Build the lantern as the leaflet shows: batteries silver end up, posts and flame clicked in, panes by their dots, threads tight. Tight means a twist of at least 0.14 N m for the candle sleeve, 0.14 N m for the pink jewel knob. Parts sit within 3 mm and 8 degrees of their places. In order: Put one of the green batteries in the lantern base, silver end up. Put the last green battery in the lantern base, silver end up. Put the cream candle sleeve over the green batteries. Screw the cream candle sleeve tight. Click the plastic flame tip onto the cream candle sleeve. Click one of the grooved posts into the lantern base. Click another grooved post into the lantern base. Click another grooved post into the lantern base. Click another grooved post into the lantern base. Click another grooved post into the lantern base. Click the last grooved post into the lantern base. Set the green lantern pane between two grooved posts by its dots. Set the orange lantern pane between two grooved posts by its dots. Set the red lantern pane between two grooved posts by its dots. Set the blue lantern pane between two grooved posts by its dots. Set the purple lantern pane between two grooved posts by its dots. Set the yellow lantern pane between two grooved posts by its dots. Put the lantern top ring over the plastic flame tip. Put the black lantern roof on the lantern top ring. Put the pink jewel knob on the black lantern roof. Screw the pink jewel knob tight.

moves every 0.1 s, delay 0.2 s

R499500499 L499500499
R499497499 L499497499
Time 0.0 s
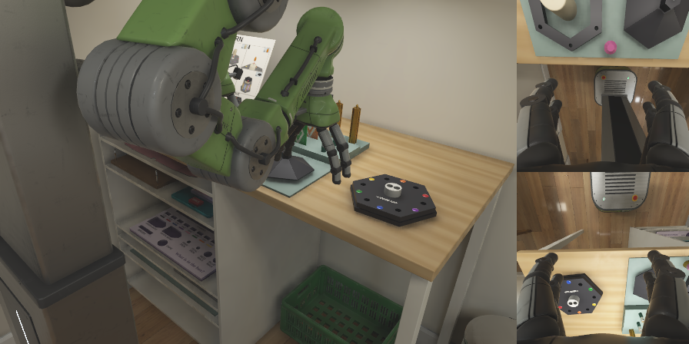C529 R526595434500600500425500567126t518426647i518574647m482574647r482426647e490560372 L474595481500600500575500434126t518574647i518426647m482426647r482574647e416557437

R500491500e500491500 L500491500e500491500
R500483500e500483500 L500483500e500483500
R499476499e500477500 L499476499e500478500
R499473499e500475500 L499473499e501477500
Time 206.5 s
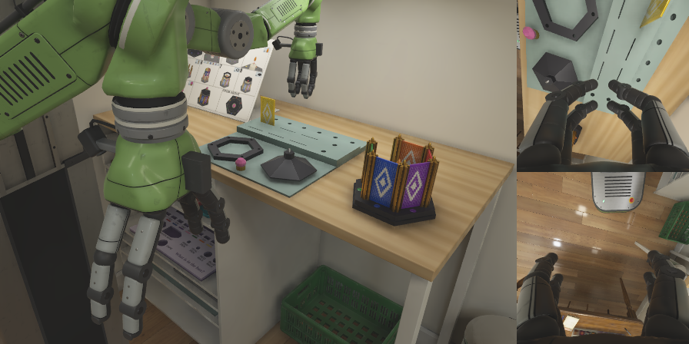C529 R476573329500600500545500589126t518426647i518574647m482574647r482426647e407538348 L524585535500600499547501589015t518515647i518485647m482485647r482515647e480536473

L469506553502512500500
L470509551501512500500
L474512546501512500500
L482516531501508499500
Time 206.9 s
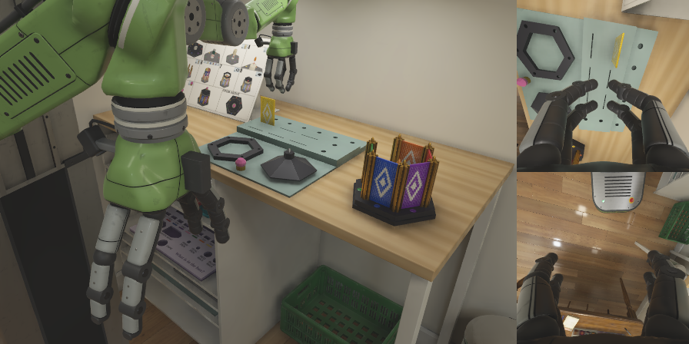C529 R476573329500600500545500589126t518426647i518574647m482574647r482426647e407538348 L511589557500600499562501579015t518515647i518485647m482485647r482515647e478531487

L490517516
L496511505502500500500
L499503500
hold
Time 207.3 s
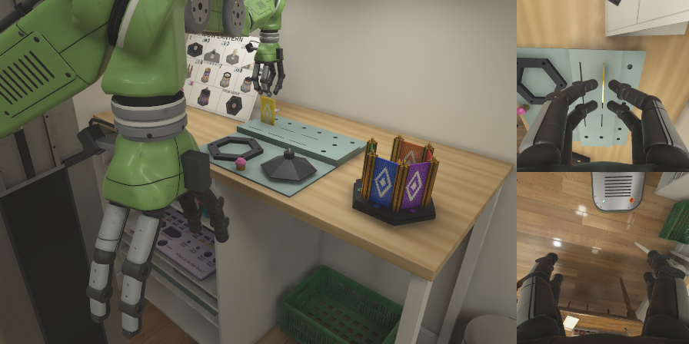C529 R476572329500600500545500589126t518426647i518574647m482574647r482426647e407538348 L507595564500600499565500576015t518515647i518485647m482485647r482515647e476530493

hold
hold
hold
L500499500
L500499500
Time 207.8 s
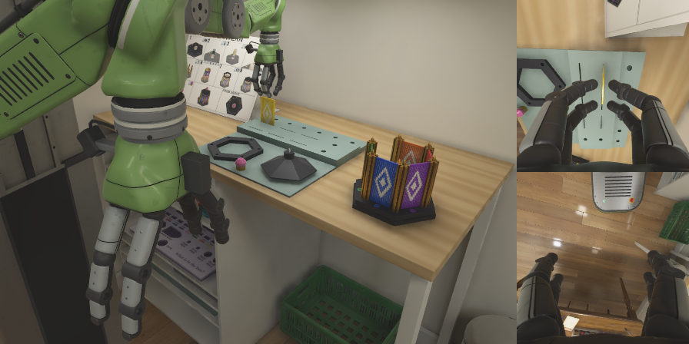C529 R476573329500600500545500589126t518426647i518574647m482574647r482426647e407538348 L507595564500600500565500576015t518515647i518485647m482485647r482515647e476531493

hold
hold
L500504499
L500510499
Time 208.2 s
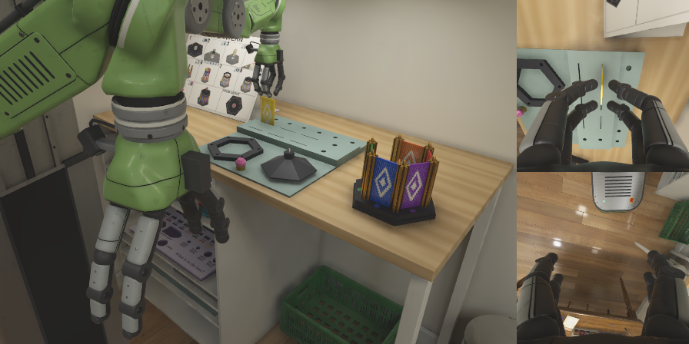C529 R476573329500600500545500589126t518426647i518574647m482574647r482426647e407538348 L507595564500600500565500576015t518515647i518485647m482485647r482515647e477530493

L500512498
L499510499t500497500i500504500m500503500r500496500
L499507499t500495500i500506500m500505500r500494500
L499504499t500495500i500506500m500505500r500494500
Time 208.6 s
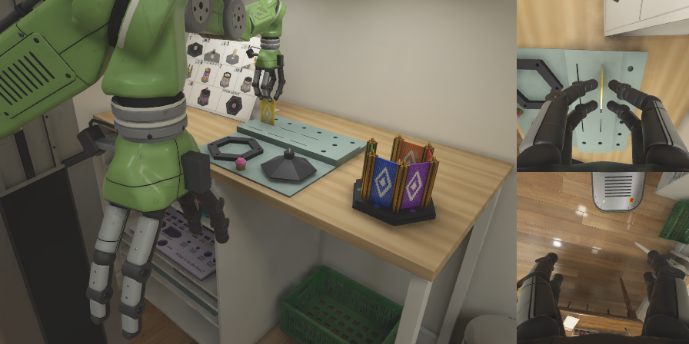C529 R476573329500600500545500589126t518426647i518574647m482574647r482426647e407538348 L508600564500600500565500576013t518515647i518485647m482485647r482514647e477532493

L499502499t500495500i500506500m500505500r500494500
Lt500495500i500506500m500505500r500494500
Lt500495500i500505499m500505500
Lt500499499i500503498m500502499r500497498
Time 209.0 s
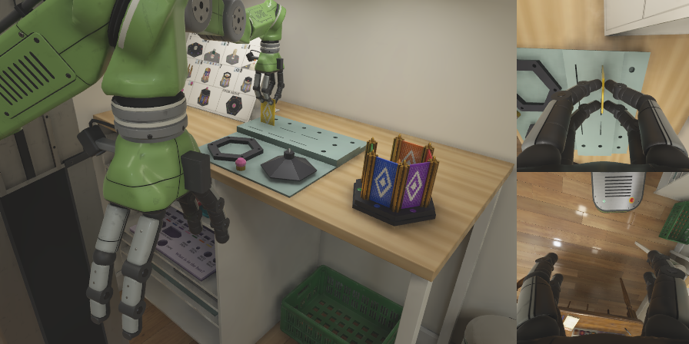C529 R476573329500600500545500589126t518426647i518574647m482574647r482426647e407538348 L508601564500600500565500576000t518508647i518492648m482491647r482508648e477532493

Lt500487493i500522488m500520489r500479488
Lt500475484i500538473m500536475r500463473
Lt500467476i500547460m500545462r500454460
Lt500468477i500546461m500543464r500455461
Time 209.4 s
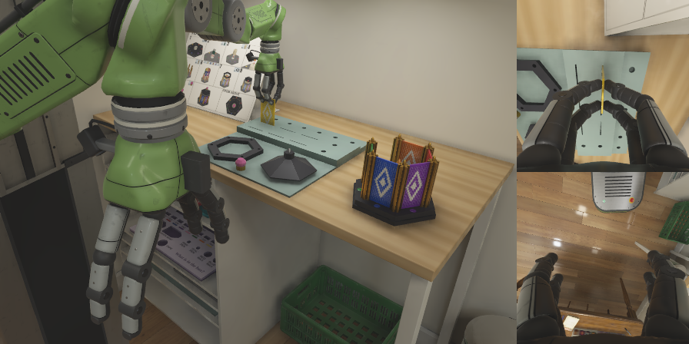C529 R476573329500600500545500589126t518426647i518574647m482574647r482426647e407538348 L508601564500600500565500576000t518506646i518493646m482493646r482506646e477532493

L499498499i500545462r500455462
Lm500543465
hold
hold
L499487499
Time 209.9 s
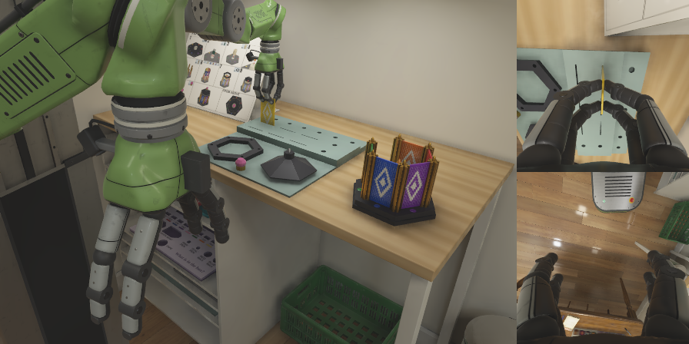C529 R476573329500600500545500589126t518426647i518574647m482574647r482426647e407538348 L508601564500600500565500576000t518506645i518494646m482493645r482505646e477532493

L499474499
L500463498
L502458494500499500500
L509456483500495500500
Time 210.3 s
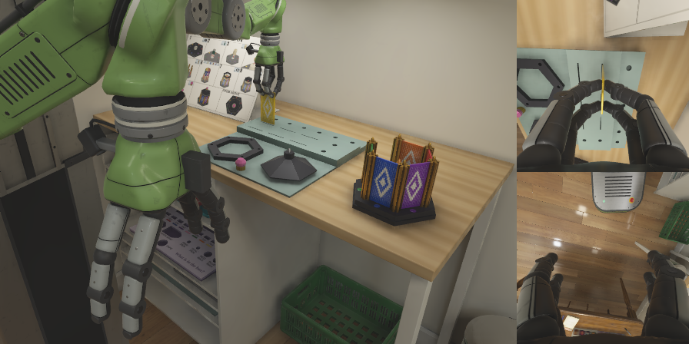C529 R476573329500600500545500589126t518426647i518574647m482574647r482426647e407538348 L508589563500600501565499576000t518506645i518494646m482493645r482505646e477530492

L518461469499491500500
L526473458499488500500
L531484451499486501500
L533490448499485501500
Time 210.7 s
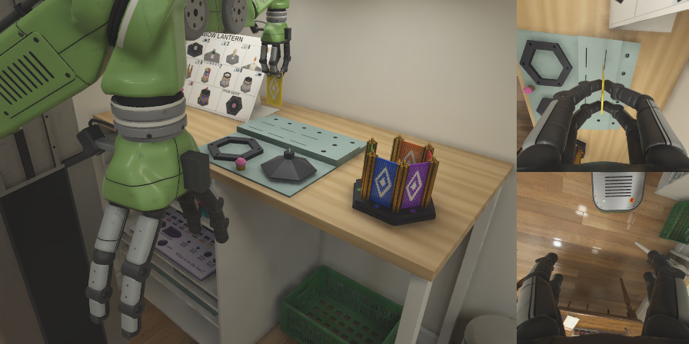C529 R476573329500600500545500589126t518426647i518574647m482574647r482426647e407538348 L515576553501600501556498583000t518506645i518494646m482493645r482505646e479528485

L533491448499485500500
L532491448499485500500
L531491448498485500500
L531491448498485500500
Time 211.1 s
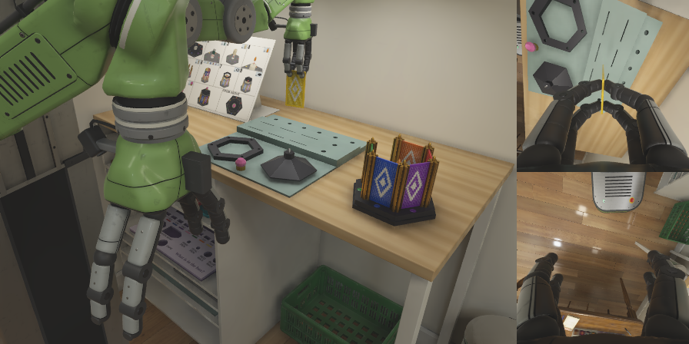C529 R476573329500600500545500589126t518426647i518574647m482574647r482426647e407538348 L530572531500600501536499593000t518506645i518494646m482493645r482505646e483530473

L531491448499485500500
L532491448499485500500
L532491449499486500500
L531491449499486500500
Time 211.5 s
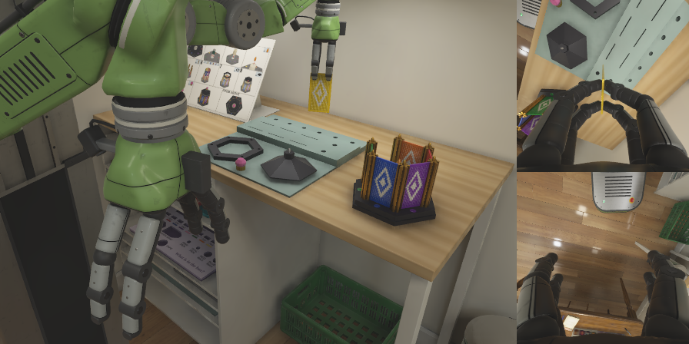C529 R476573329500600500545500589126t518426647i518574647m482574647r482426647e407538348 L547568507500600501512499599000t518506645i518494646m482493645r482505646e488531464

L531491449499485500500
L531490449500485499500
L530491449500485499500
L529491450499485499500
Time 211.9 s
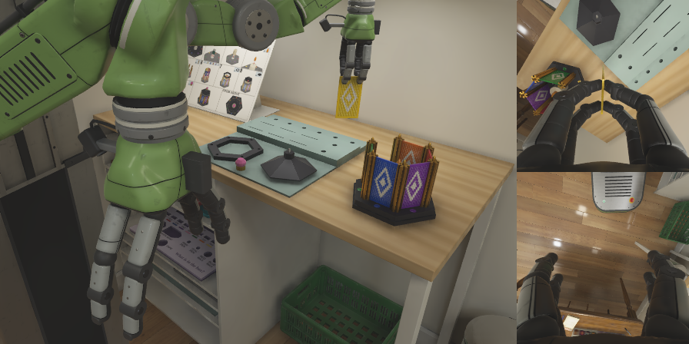C529 R476573329500600500545500589126t518426647i518574647m482574647r482426647e407538348 L562564485500600501489499599000t518506645i518494646m482493645r482505646e495530457

L527493455499486499500
L520498466499490499500
L513502478499495499500
L505502489
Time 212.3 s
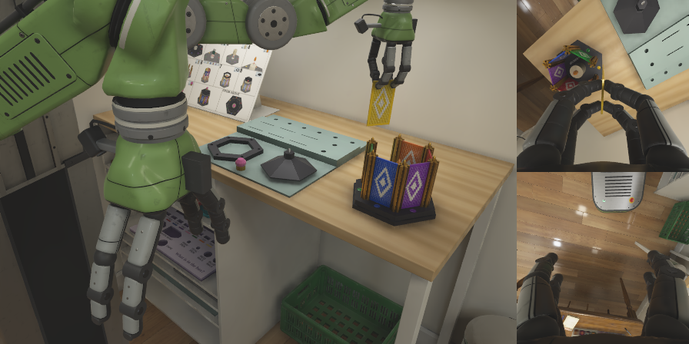C529 R476573329500600500545500589126t518426647i518574647m482574647r482426647e407538348 L573563470500600500473500596000t518506645i518494646m482493645r482505646e503528450

L500500497500500500500
L498499500500500500500
hold
Le492482498
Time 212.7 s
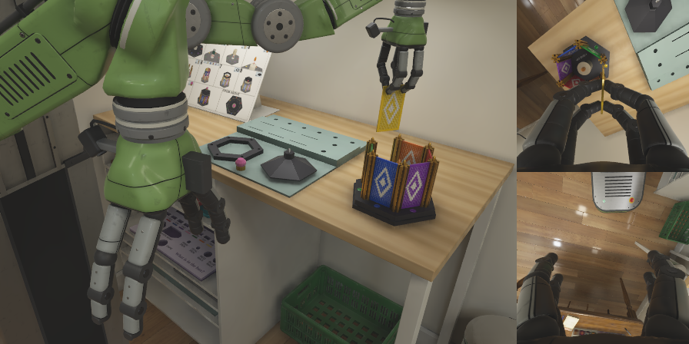C529 R476573329500600500545500589126t518426647i518574647m482574647r482426647e407538348 L574564467500600500471500596000t518506645i518494646m482493645r482505646e505529449

Le492482498
L498499500
L497499500
hold
L498498499
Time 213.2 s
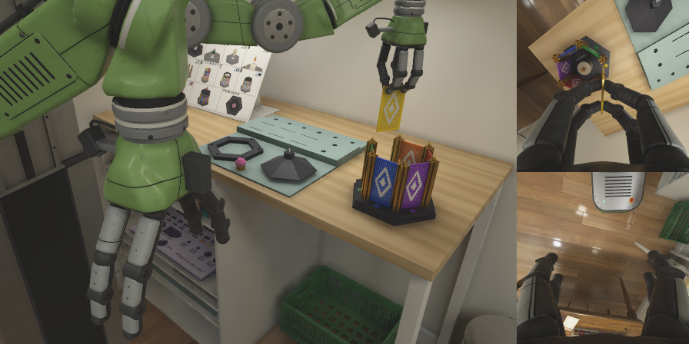C529 R476573329500600500545500589126t518426647i518574647m482574647r482426647e407538348 L574564467500600500471500596000t518506645i518494646m482493645r482505646e504529449

hold
hold
L499503500500499500500
L499507500m500543464r500456463
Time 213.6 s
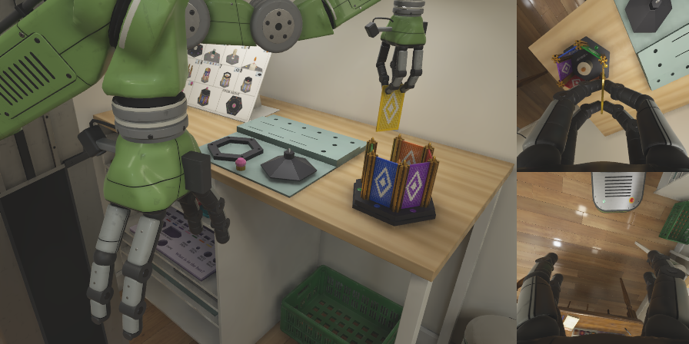C529 R476573329500600500545500589126t518426647i518574647m482574647r482426647e407538348 L574563467500600500471500596000t518506645i518494646m482493645r482505646e504529449

L499508500e500505500
L499507500e499503500
L499505499e499502500
L498503499e499501500
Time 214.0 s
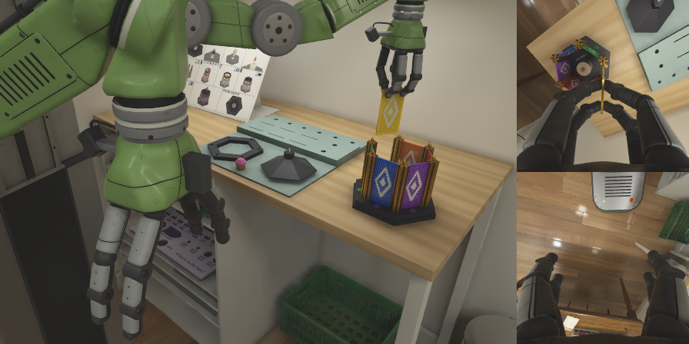C529 R476573329500600500545500589126t518426647i518574647m482574647r482426647e407538348 L574567467500600500470500596000t518506645i518494646m482493645r482505646e504531449

L498501499e500500500
Le500500500
hold
hold
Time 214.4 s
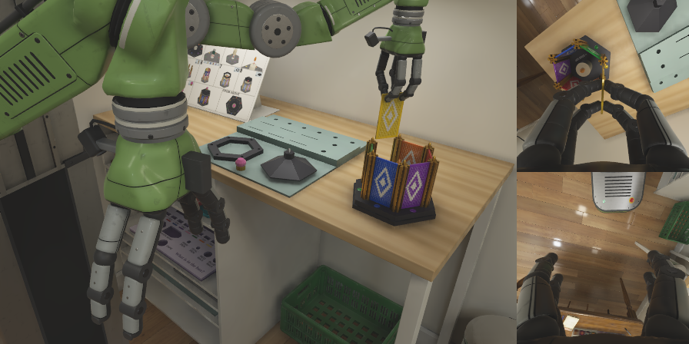C529 R476573329500600500545500589126t518426647i518574647m482574647r482426647e407538348 L574568467500600500470500596000t518506645i518494646m482493645r482505646e504531449

L498500500
L498500500499499499500
L498501500
L498501500500500500500
L499502499
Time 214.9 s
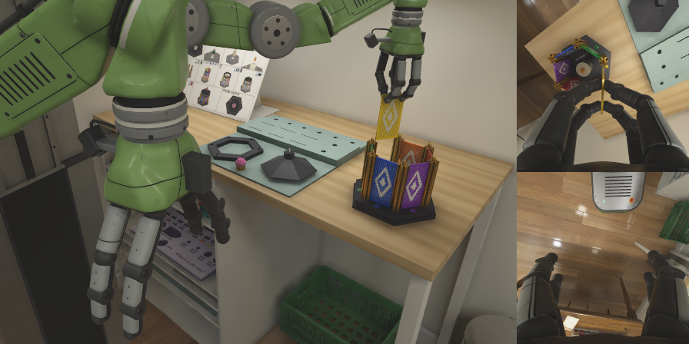C529 R476573329500600500545500589126t518426647i518574647m482574647r482426647e407538348 L574569467500600499470501595000t518506645i518494646m482493645r482505646e504532449

L499503499
hold
hold
hold
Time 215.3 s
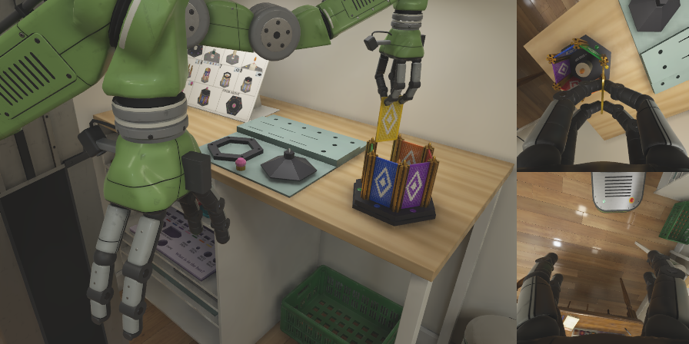C529 R476573329500600500545500589126t518426647i518574647m482574647r482426647e407538348 L574570467500600499470501595000t518506645i518494646m482493645r482505646e504533449

L498506500
L498514500
L499522499
L499527499
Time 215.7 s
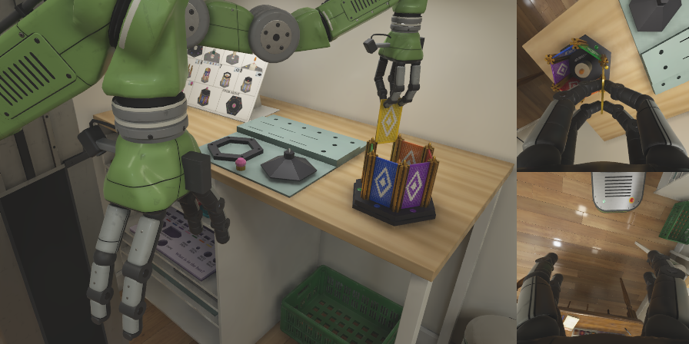C529 R476573329500600500545500589126t518426647i518574647m482574647r482426647e407538348 L574575467500600499470501595000t518506645i518494646m482493645r482505646e503535449

L499530499
L498531500
L498529500
L498525499
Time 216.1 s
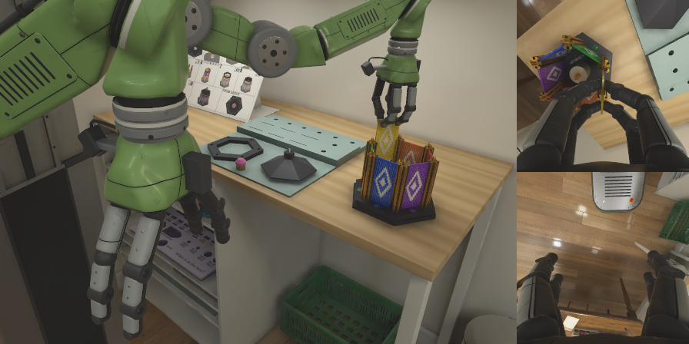C529 R476573329500600500545500589126t518426647i518574647m482574647r482426647e407538348 L574586467500600499470501595000t518506645i518494646m482493645r482505646e502542449

L498518499
L498513499t500476485i500537474m500535476r500464475
L499508500t500491496i500514494m500514494r500486494
L499505500t500501500i500500501m500500501r500500501
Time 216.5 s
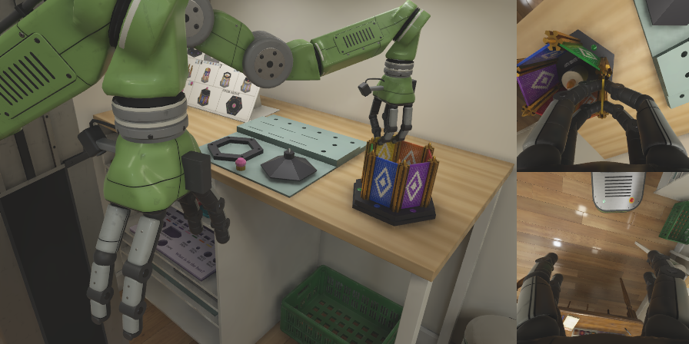C529 R476573329500600500545500589126t518426647i518574647m482574647r482426647e407538348 L574596467500600499470501595000t518506645i518494646m482493646r482505646e501546448

L499502500t500501500i500499500m500499500r500501500
Lt500501499i500499499m500499499r500501499
Lt500501499i500498499m500499499r500501499
Lt500504499i500494499m500496499r500506499
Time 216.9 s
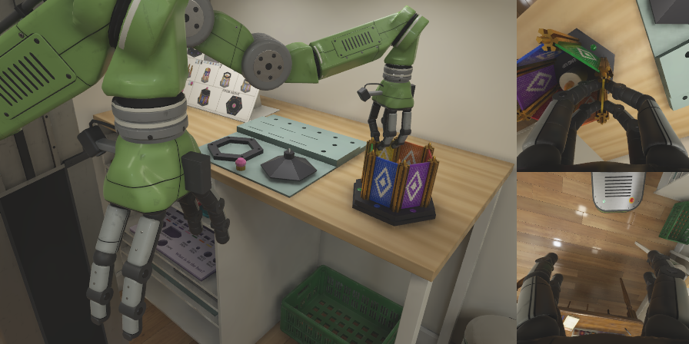C529 R476573329500600500545500589126t518426647i518574647m482574647r482426647e407538348 L574597467500600499470501595002t518509646i518491647m482491646r482508647e500546448

Lt500506501i500493500m500494500r500508500
Lt500504501i500496500m500494500r500508500
L499491499t500502501m500498501r500503500
L498479499
L497465500501500500500r500499500
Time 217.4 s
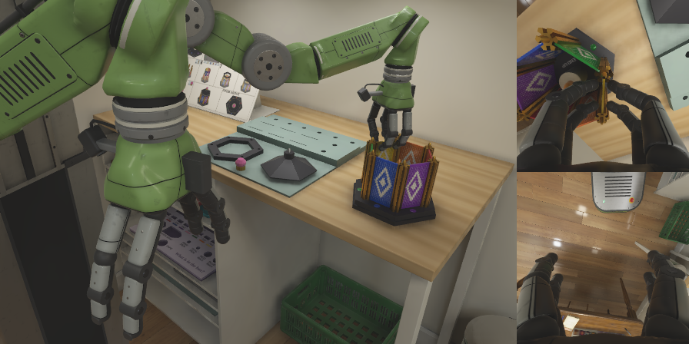C529 R476573329500600500545500589126t518426647i518574647m482574647r482426647e407538348 L574596467500600499470501595013t518514646i518486646m482485646r482516646e501546448

L496455501
L485460508500498500500
L469474517500494501500t500502500i500498500m500498500r500501500
L458495523500491501500t500507500i500493500m500493500r500507500
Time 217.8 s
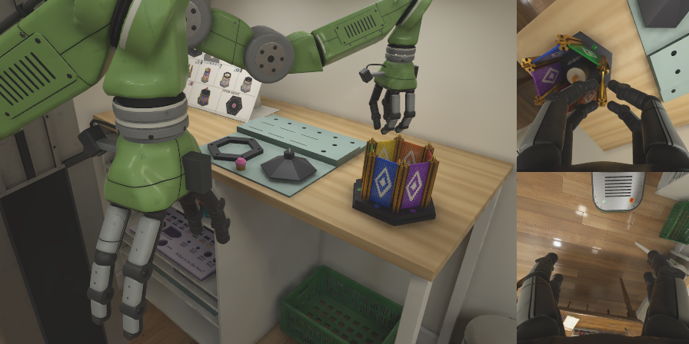C529 R476573329500600500545500589126t518426647i518574647m482574647r482426647e407538348 L572580468501600500469500595013t518514646i518486646m482486647r482515646e500540449

L453512527500491501500t500511500i500489500m500489500r500511500
L452522528500491501500t500509500
L452524527500490501500m500494500
L453525526500490501500
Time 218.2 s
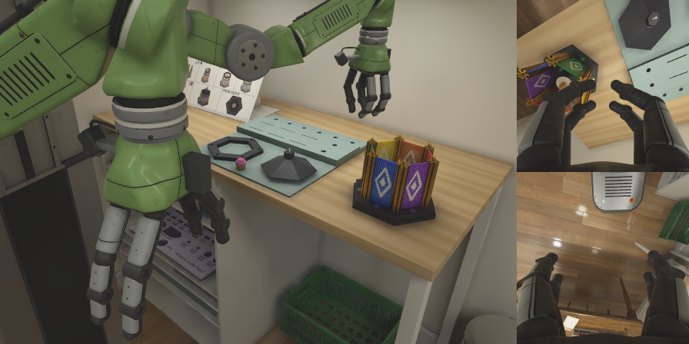C529 R476573329500600500545500589126t518426647i518574647m482574647r482426647e407538348 L555581477501600500458500591029t518523646i518478646m482478647r482522646e486546450

L453525527500490501500
L452524527500491501500
L452524527500491501500
L453524527501491500500
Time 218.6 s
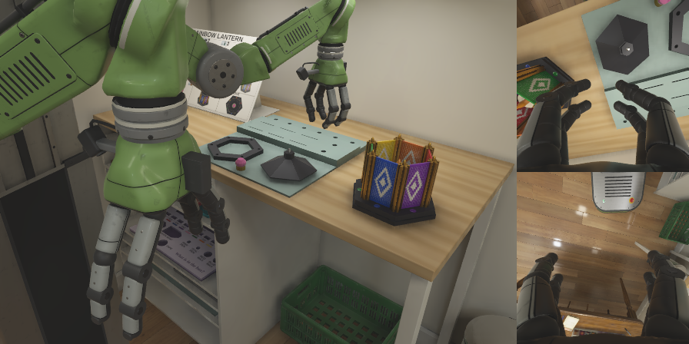C529 R476573329500600500545500589126t518426647i518574647m482574647r482426647e407538348 L535592488501600500445501584036t518526646i518474646m482474647r482526646e471554449

L453523527501491500500
L453523526500491501500
L453524526500490501500
L456525525501490501500
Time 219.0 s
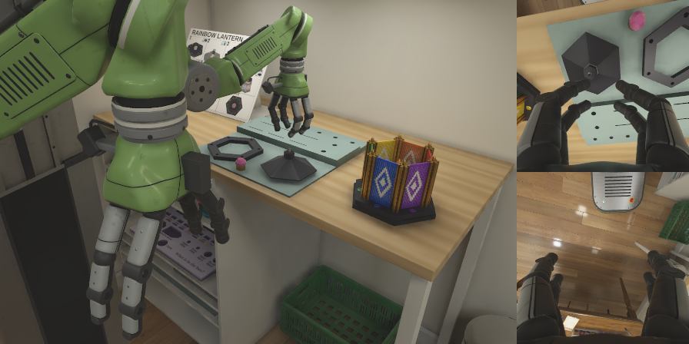C529 R476573329500600500545500589126t518426647i518574647m482574647r482426647e407538348 L512603500501600499433501575036t518526646i518474646m482474647r482526646e461559446

L461527522501491501500
L473526515501495500500
L485523508501498500500
L494514503
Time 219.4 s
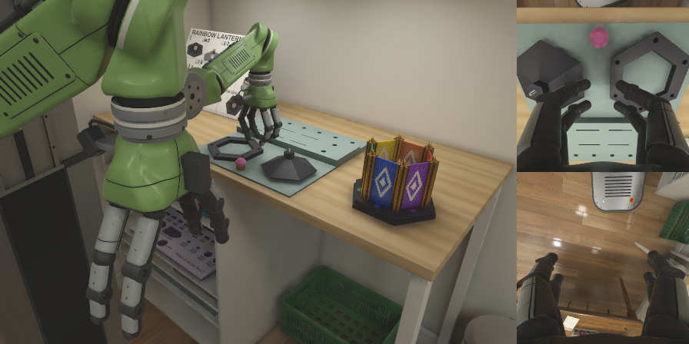C529 R476573329500600500545500589126t518426647i518574647m482574647r482426647e407538348 L497614508501600499425501566036t518526646i518474646m482474647r482526646e456562444

L498505500
L499500500
hold
hold
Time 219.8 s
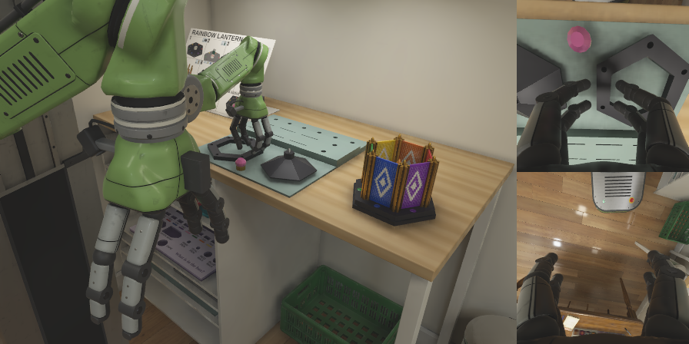C529 R476573329500600500545500589126t518426647i518574647m482574647r482426647e407538348 L494619510500600500425500566036t518526646i518474646m482474647r482526646e456563444

hold
hold
L501500500
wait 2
L499499500
hold
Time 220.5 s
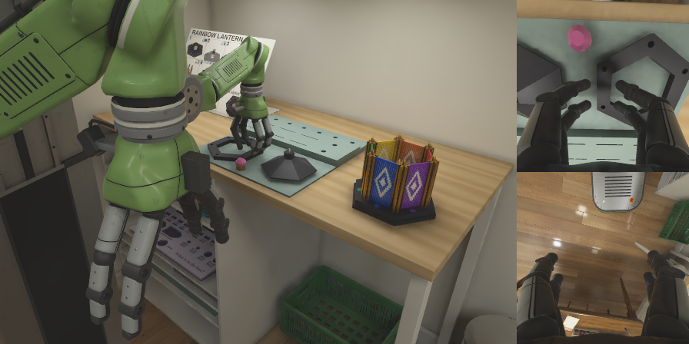C529 R476573329500600500545500589126t518426647i518574647m482574647r482426647e407538348 L495619510500600500425500566036t518526646i518474646m482474647r482526646e456563444

L499501500
L498504500
L497507500
L498508500
L499508500t500496500i500504500m500504500r500497500
L499506499t500491500i500509500m500510500r500491500
